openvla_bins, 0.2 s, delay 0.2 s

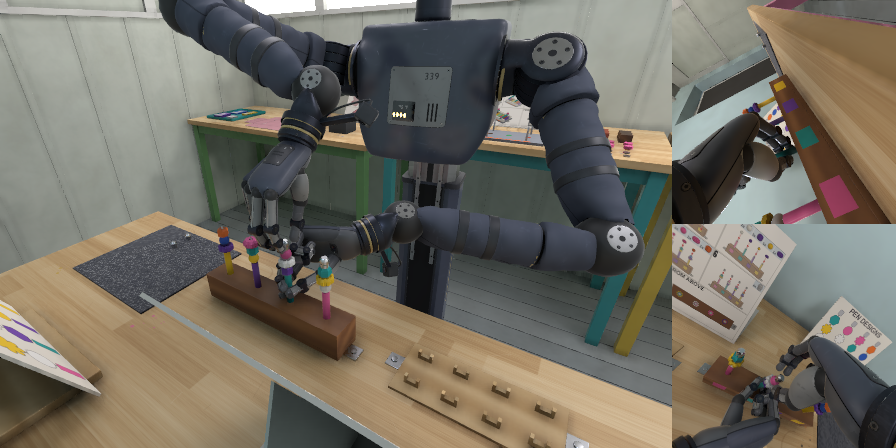R -74 21 525, 3 92 40, -60 34 -73, 21, tips 15 29 124, 23 65 125, 6 65 125, -10 40 66, -21 40 59. L -74 101 556, -53 60 -59, 83 24 -50, 0, tips 15 -39 123, 24 -54 125, 6 -49 125, -10 -43 56, -22 -42 51. Base. Camera 407, -3 -89 -46

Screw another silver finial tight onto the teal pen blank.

128 128 128 126 67 102 56 128 128 128 128 128 128 128 128 128 128 128 128 128 128 128 128 128 128 128 128 128 0 128 128 128 128 128 128 128 128 128 128 128 128 128 128 128 128 128 128
